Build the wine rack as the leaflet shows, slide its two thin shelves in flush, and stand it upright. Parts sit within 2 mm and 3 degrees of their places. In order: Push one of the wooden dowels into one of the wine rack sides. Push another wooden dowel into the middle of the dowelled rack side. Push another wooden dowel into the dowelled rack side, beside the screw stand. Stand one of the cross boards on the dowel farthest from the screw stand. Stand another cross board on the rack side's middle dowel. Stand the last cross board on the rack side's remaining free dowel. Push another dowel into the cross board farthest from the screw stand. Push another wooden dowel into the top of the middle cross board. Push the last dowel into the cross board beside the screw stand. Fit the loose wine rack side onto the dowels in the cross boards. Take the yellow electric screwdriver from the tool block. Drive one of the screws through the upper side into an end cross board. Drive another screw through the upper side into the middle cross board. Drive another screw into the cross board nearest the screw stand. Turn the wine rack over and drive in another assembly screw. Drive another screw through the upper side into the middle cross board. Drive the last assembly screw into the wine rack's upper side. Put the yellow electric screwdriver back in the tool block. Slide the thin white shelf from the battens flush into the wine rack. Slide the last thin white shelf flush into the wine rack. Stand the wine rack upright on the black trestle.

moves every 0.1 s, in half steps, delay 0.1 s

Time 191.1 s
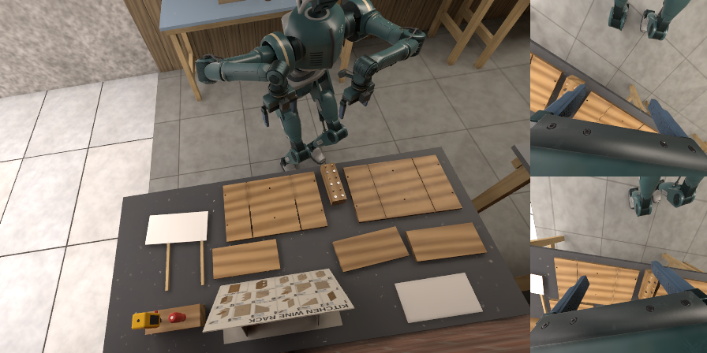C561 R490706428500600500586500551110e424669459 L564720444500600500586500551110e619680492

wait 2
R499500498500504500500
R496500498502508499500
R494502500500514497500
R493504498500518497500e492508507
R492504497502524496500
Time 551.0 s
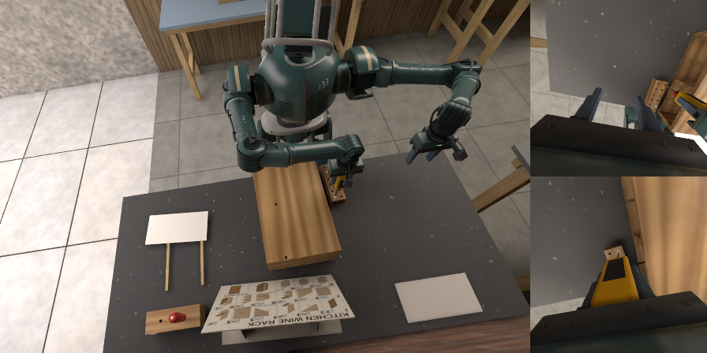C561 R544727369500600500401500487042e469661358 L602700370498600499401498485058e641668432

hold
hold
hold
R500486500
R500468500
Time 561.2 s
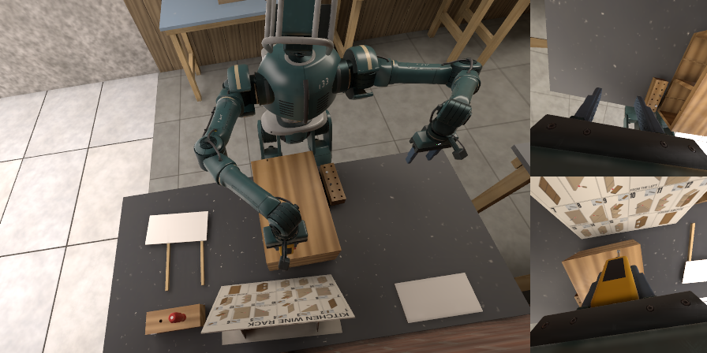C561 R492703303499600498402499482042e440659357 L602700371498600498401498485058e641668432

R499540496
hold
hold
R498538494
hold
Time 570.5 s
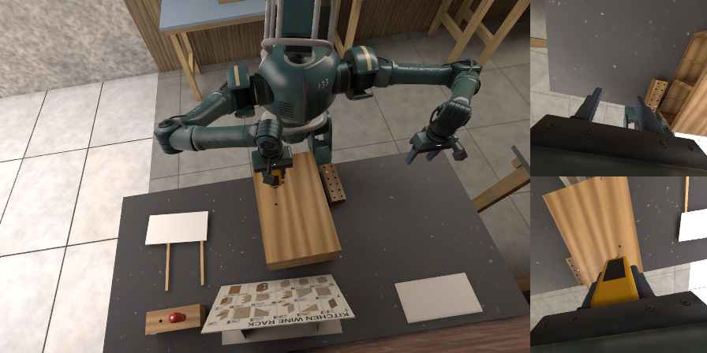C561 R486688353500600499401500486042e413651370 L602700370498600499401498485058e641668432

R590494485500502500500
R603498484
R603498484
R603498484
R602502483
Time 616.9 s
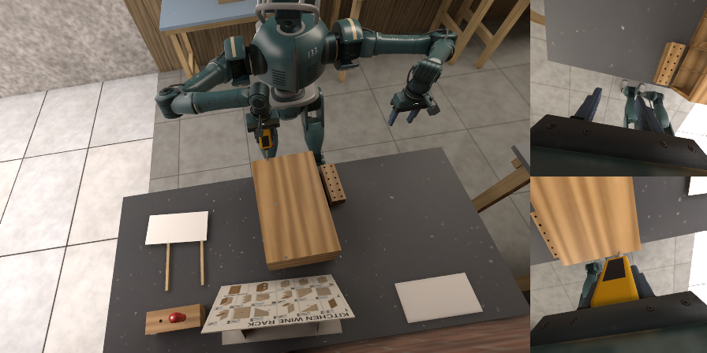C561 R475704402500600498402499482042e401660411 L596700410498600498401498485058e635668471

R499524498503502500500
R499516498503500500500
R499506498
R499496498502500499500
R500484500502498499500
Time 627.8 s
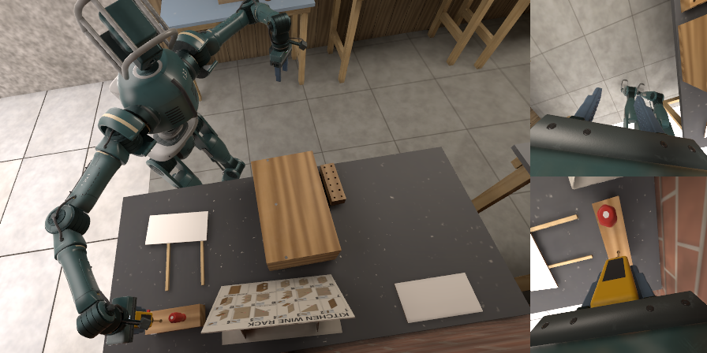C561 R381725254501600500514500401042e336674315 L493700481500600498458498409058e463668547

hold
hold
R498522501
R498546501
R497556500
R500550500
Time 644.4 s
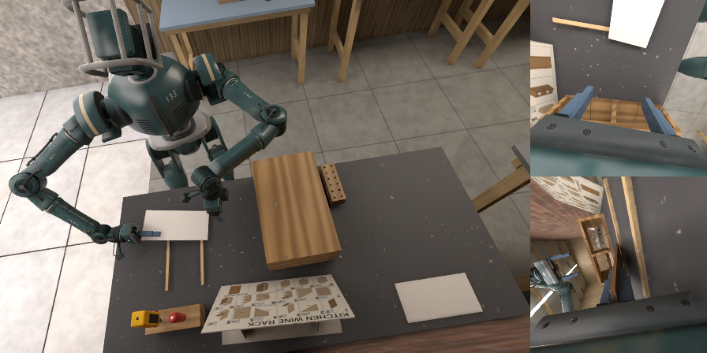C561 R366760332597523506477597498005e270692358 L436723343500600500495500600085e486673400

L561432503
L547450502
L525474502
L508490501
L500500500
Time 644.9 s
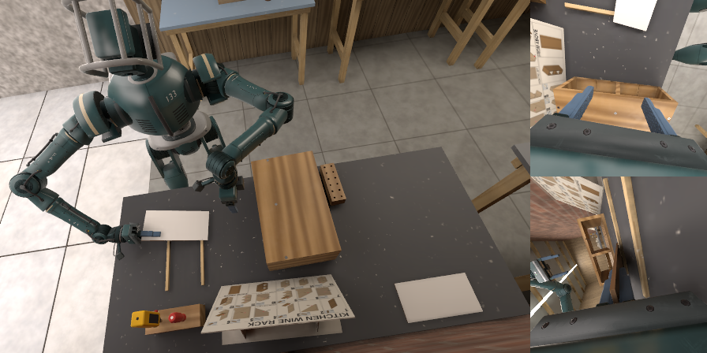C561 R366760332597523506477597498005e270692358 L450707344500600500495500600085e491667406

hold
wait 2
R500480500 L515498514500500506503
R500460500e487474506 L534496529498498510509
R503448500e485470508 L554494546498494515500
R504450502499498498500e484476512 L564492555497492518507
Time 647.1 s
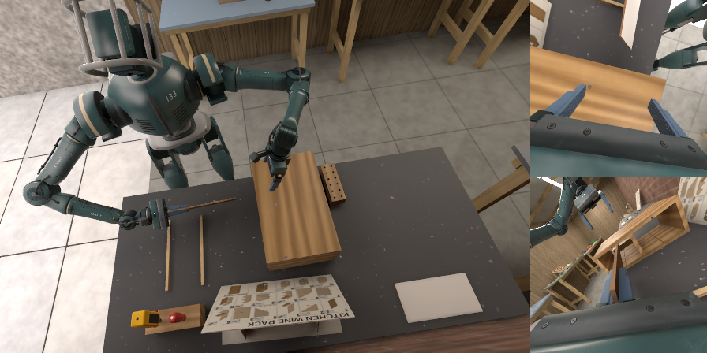C561 R400736352597506525521535409005e280700352 L478714369471596495483500599110e507675444

R559534531457486487500
R545538524474492491500
R530530513489496496500
R512518505
hold
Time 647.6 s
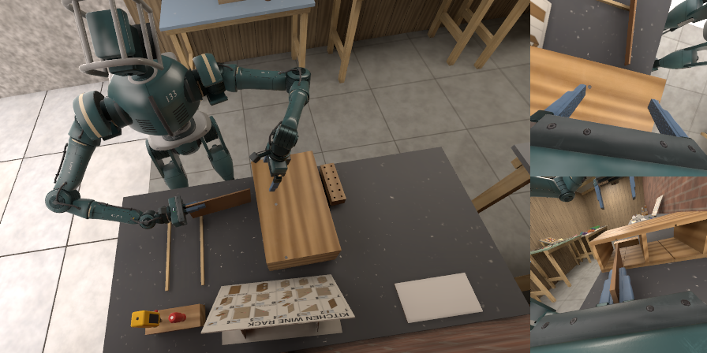C561 R413744358595506532532502405005e292710350 L478714369471596495483500599110e507675444

hold
R500504500
hold
hold
R510500505
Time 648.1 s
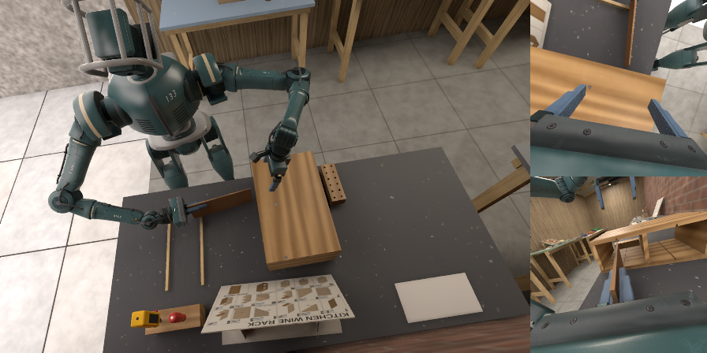C561 R413744358595505532532503405005e293711350 L478714369471596495483500599110e507675444

R519496510500500506500
R524494516
R523494514
R514494509500498503500
hold
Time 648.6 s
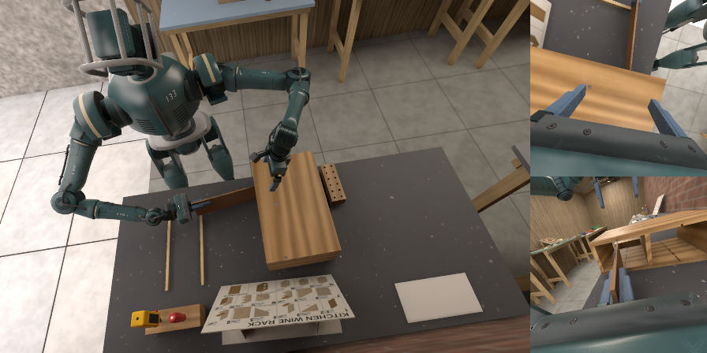C561 R418743361594507532532503405005e295712349 L478714369471596495483500599110e507675444

R500498500
hold
hold
hold
R504496502500500497500 L502504499
R510494502502500496500 L502510499500500497500
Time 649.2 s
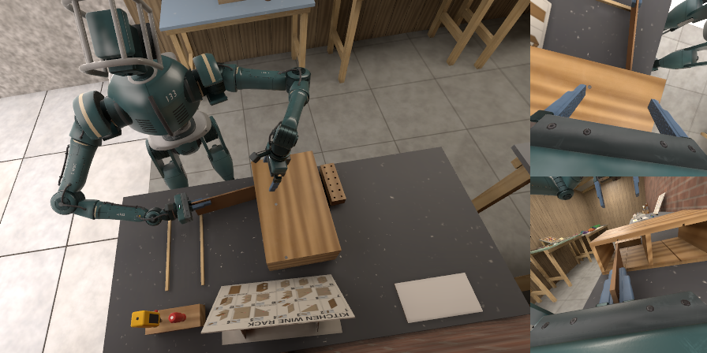C561 R418743361594508533533503405005e296711348 L478714369471596495483500599110e507675444

R513494502502500496500 L503516497
R511496501 L503520497500500497500
R508496501 L503522497502500496500
R507496499 L502522499502500496500
R507494499502502496500 L503522497500500494500
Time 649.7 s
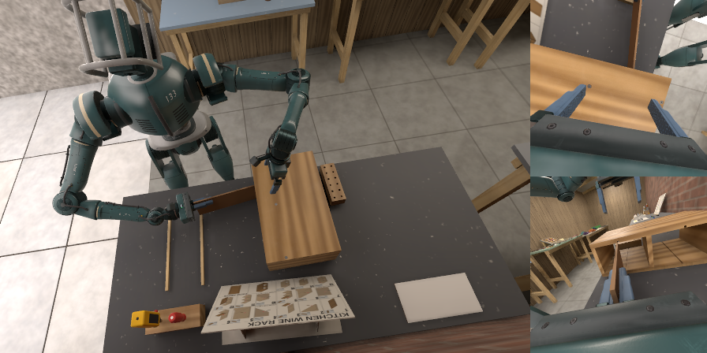C561 R420742362594507533533504406005e298711348 L478718368474597496483500599110e507676443

R507494496500502494500 L503522497
R507496496501502492500 L503520497500502497500
R509500495502502487500 L503520497502502496500
R509502498501504486500 L503522497500500494500
R511504501500504484500 L504522499
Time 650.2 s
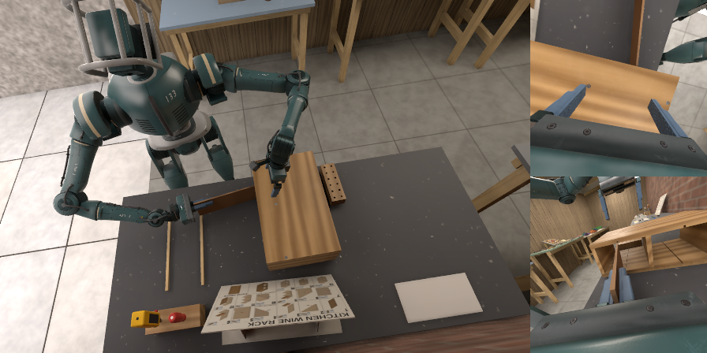C561 R420743361594505534534504406005e298711348 L479724367478597497484500599110e507678442

R513504502498504486500 L506522498500500497500
R514502501499504487500 L506522498502500496500
R511500501496506490500 L505522496500500494500
R508498503495510491500 L503520497500500494500
R509496511496514493500 L503522497
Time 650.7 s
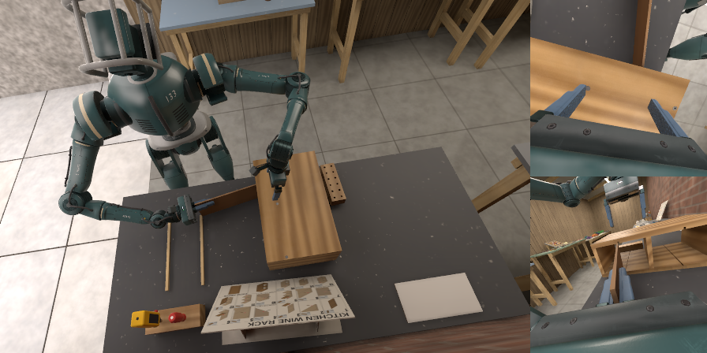C561 R421744361594501534534501406005e299715350 L480729367482598497484500599110e507679442

R510498515498516494500 L504522499500500497500
R510498518498518494500 L506522498502500496500
R510500520500518494500 L505520496502500496500
R510500520500518494500 L503518497500500497500e499498493
R511500522499516496500 L503514497500500497500
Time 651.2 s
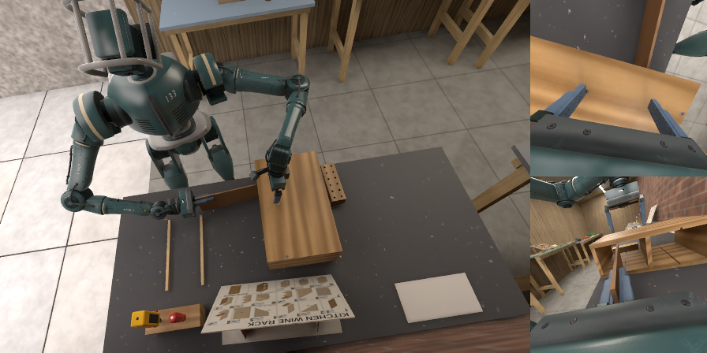C561 R421744365597501525525501403005e295720355 L481734366485599498484500599110e506681440

R513498515499512496500
hold
R508498501 L501502502
hold
R506498500
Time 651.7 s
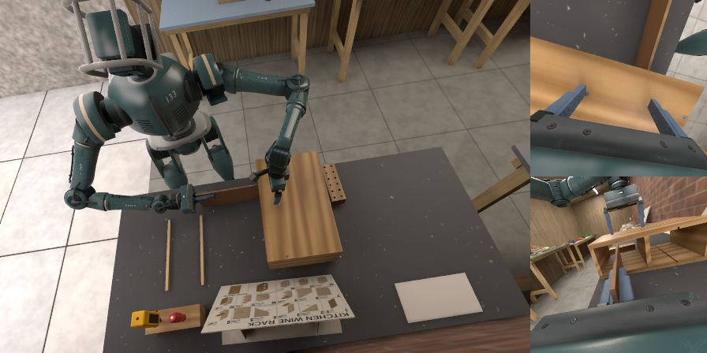C561 R421744368598501518518501402005e294725360 L481736366486599498484500599110e506680440

R496498498
R485498495499500496500e487492503
R478496487501494502500
R476492473501486504500
R481488463502480509500
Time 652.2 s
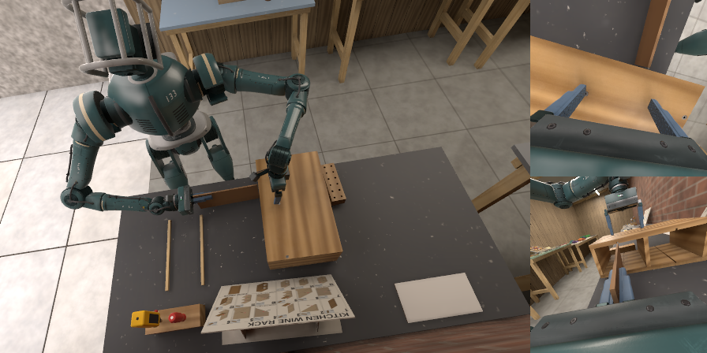C561 R418744366598501520520501402005e292722359 L481736366486599498484500599110e506680440

R485488462502478509500
R492490475501486507500
hold
hold
hold
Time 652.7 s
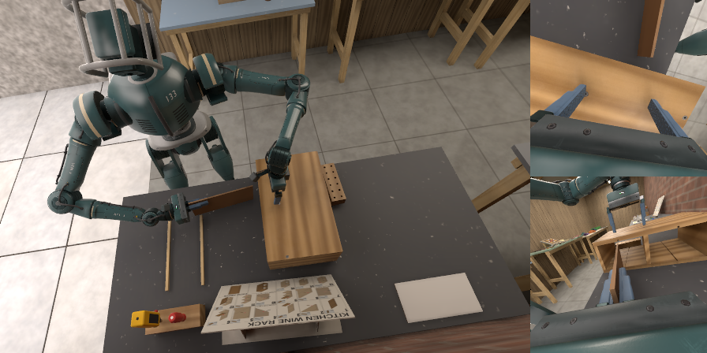C561 R415742361594506532532503405005e294710349 L481736366486599498484500599110e506680440

L497468505500500506500
L493436514496500511500
L492420518496498514500
L492422518498498515500
L492422515499500514500
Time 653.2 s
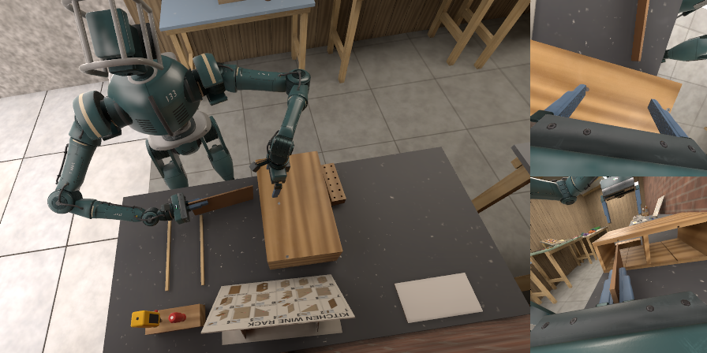C561 R415742361594506532532503405005e293710349 L480724369479598496483500599110e507678443

L493426514498500513500
L495452510499500508500
hold
hold
hold
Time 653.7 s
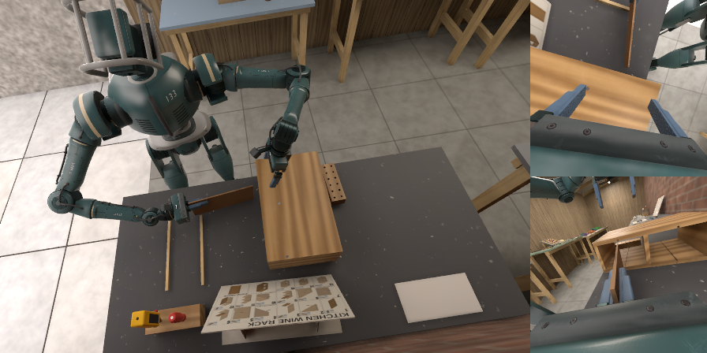C561 R415742361595506532532503405005e293710349 L479711371471596495483500599110e507675446

hold
R505500506500502497500
R512500511502504496500
R515498514502504496500
R515498514502504496500
hold
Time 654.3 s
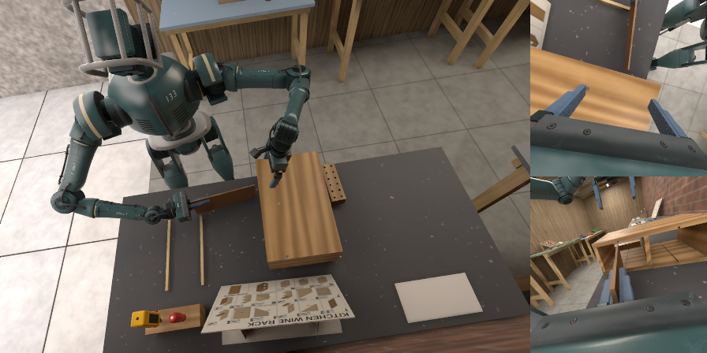C561 R417742362595504530530504405005e294713351 L479712371471596495483500599110e507675446

hold
R500498500499500498500
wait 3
R500500500
R503500500 L500502500
R507500499 L502508499
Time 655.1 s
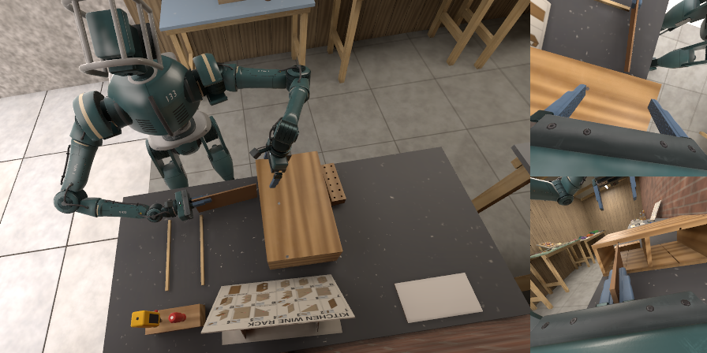C561 R418742363596503529529503404005e295714351 L479712371471596495483500599110e507675446

R511498501 L503514497500500497500
R511498501 L505520496
R508498501 L505524496500502497500
R507498499 L506524495500502494500
R506498498 L506524495
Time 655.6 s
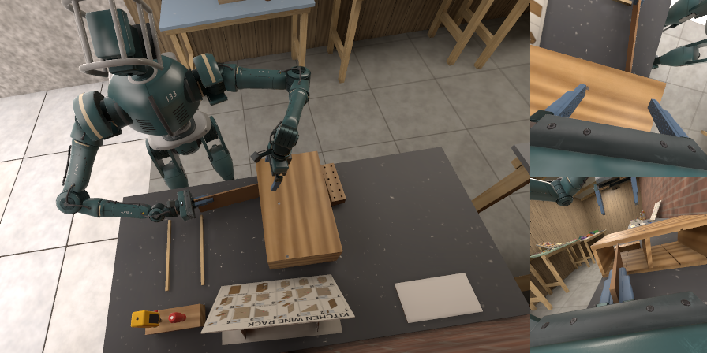C561 R421742364596503529529503404005e297715351 L480716370473596496484500599110e507676445

R507496496 L505524496502502496500
R506496495500502497500 L507524496502502496500
R507500496500502494500 L507524496
R509504498503504492500 L507524496499500496500
R506508500503502492500 L506524498500500494500
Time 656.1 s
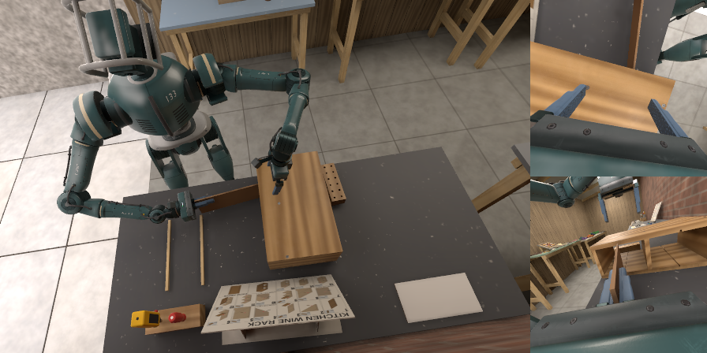C561 R422742363596501529529502404005e297715351 L481722369477597497485500599110e507677444

R502506499501502492500 L505522496500502494500
R502504499498502491500 L506524495
R503502500 L506524495500502497500
R503500503496504495500 L505524496500502494500
R505500509496508495500 L505524496
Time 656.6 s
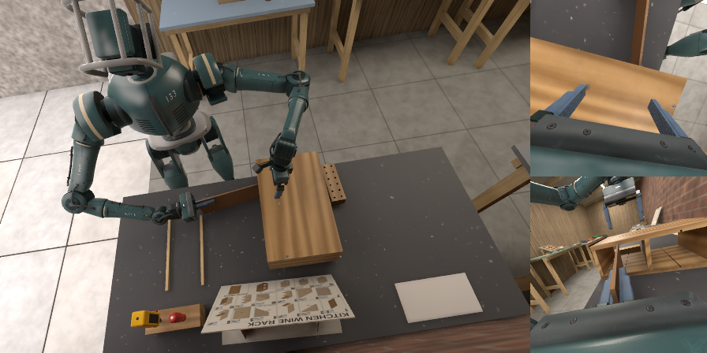C561 R422744363596498529529501404005e298719353 L482728368481598497487500599110e507679443

R505500517497512497500 L505524496502500496500
R502502520500512497500 L507522496502500496500
R499500523500512497500 L506522495500502494500
R500502524502512499500 L506522495
R502500527501514502500 L503518497
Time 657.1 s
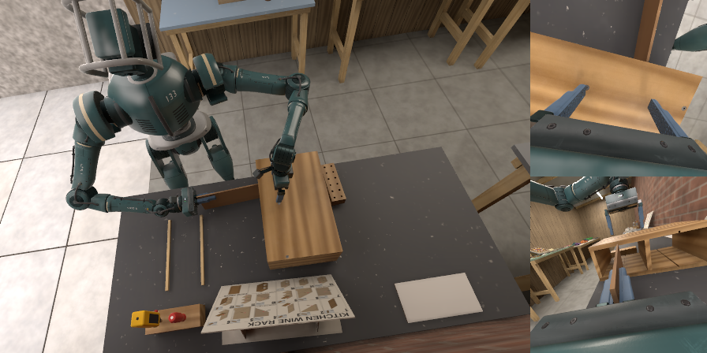C561 R422744367598496519519500402005e296725359 L484735367485599498488500599110e507681442

R503500521502510499500 L502510499500500497500
L502504499
hold
hold
R500500503
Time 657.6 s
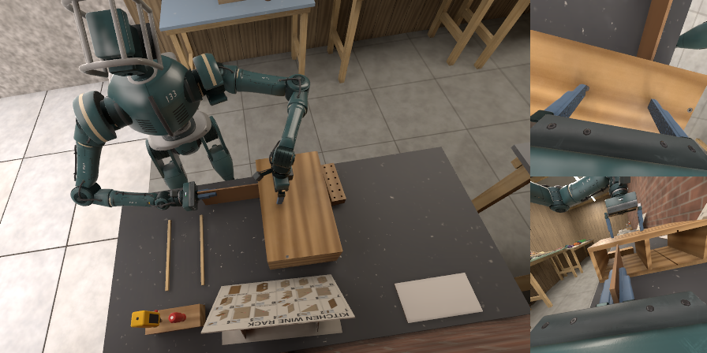C561 R422744370599496513513500401005e294730366 L484737367487599498488500599110e506681441

hold
R500500503500498500500
R501498504
hold
hold
R501500504
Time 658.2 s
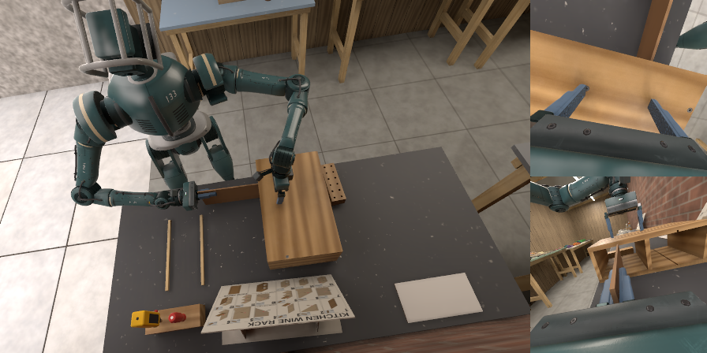C561 R423744371599496512512500401005e294730366 L484737367487599498488500599110e506681441

hold
L500502500
R511498506 L500510500
R524498506 L500518500e500500500
R539500508 L501520502e500500500
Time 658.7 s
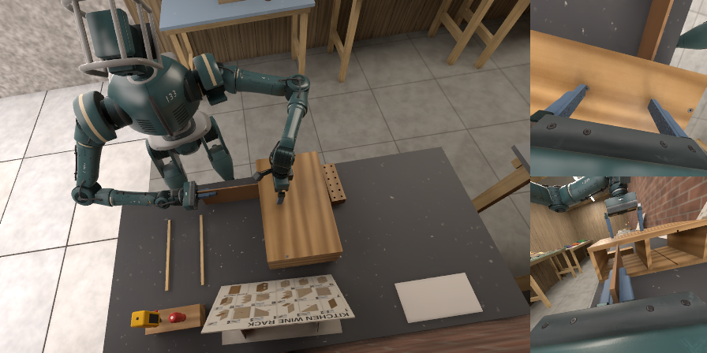C561 R423744371599496512512501401005e295731367 L484737367487599498488500599110e506682441

R543500510500496500513 L501520502
R531500508
hold
hold
R503502497
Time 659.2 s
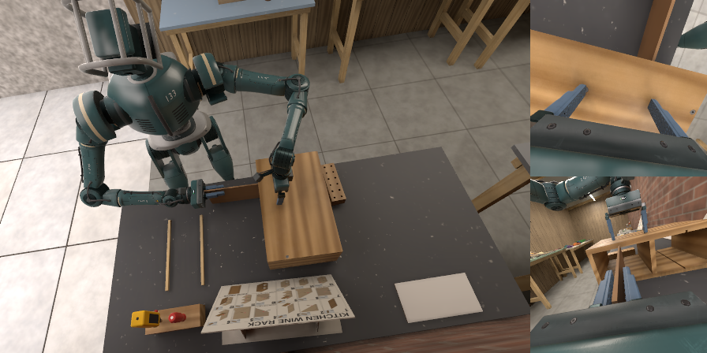C561 R431744373599496513513500401018e302733365 L484738367487599498488500599110e506681441

R513502499
R523500501
R535500504500500503500
R551500506
R569500509501500504500
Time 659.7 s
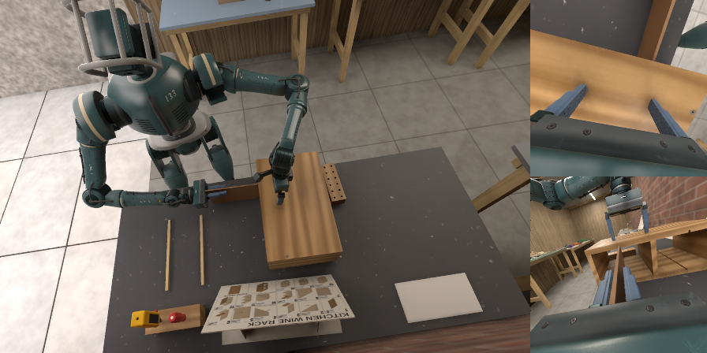C561 R434744373599497514514500401018e305733364 L484738367487599498488500599110e506681441

R580500510
R591500510
R594502510
R593500512
R591500510498502501500
